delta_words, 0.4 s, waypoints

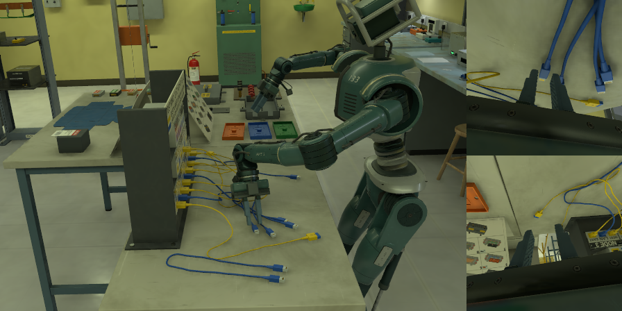R 74 561 1953, -57 81 -15, 25 0 -97, 35. L 39 725 1296, 10 89 -45, 97 0 23, 22. Base. Camera 1615, -1 37 93, 100 3 0

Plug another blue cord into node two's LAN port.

R right 0 L right 1 down 13 near 2 tipaway 0 B500500500
